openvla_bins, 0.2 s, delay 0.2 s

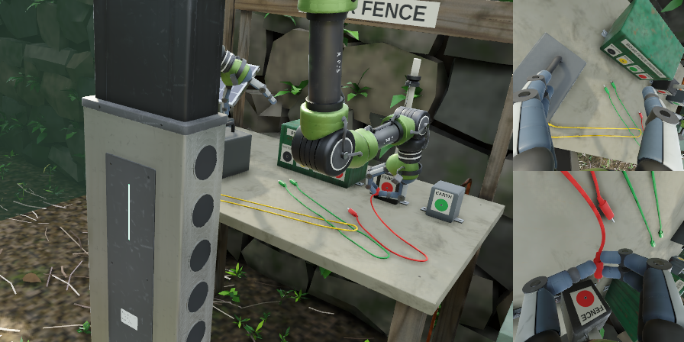R 331 64 1344, -50 63 59, -78 -62 0, 5, tips 0 -11 127, 12 10 130, -12 11 130. L -23 -199 1448, 31 69 65, 95 -16 -28, 126, tips 0 75 145, 12 -74 147, -12 -74 147. Base. Camera 552, 9 -93 -35

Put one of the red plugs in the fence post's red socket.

131 129 137 129 137 139 0 128 128 128 128 128 128 128 128 128 128 128 128 128 128 128 255 128 128 128 128 128 128 128 128 128 128 128 128
